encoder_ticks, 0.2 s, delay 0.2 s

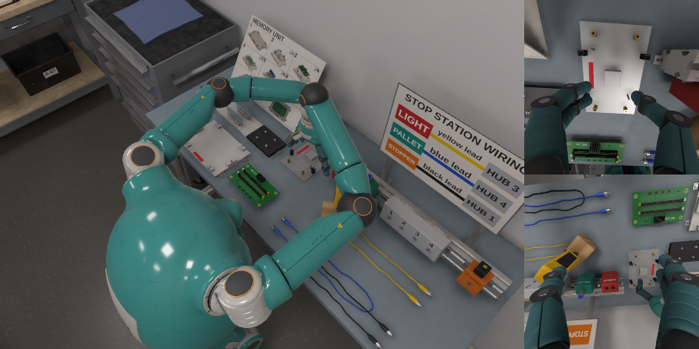R joints 101 27 -51 82 92 -113 -13, 439 18 260, 0 0 -100, 0 100 0, 126, tips 0 -75 146, 12 74 147, -12 74 147. L joints 95 41 -83 62 -83 83 -47, 587 159 89, 1 0 -100, 5 -100 0, 56, tips 0 37 145, 12 -36 147, -12 -36 147. Torso joints 483. Base. Camera -109 -533 1206, 34 50 -80, 79 -61 -4
3192,2352,1468,2980,3094,764,1904,126,0,-75,146,12,74,147,-12,74,147,3129,2517,1106,2759,1108,2990,1513,56,0,37,145,12,-36,147,-12,-36,147,483,0,0,2048

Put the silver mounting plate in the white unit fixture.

3192,2352,1468,2980,3094,764,1904,126,0,-75,146,12,74,147,-12,74,147,3092,2487,1096,2727,1089,2951,1499,56,0,37,146,12,-36,146,-12,-36,146,483,0,0,2048
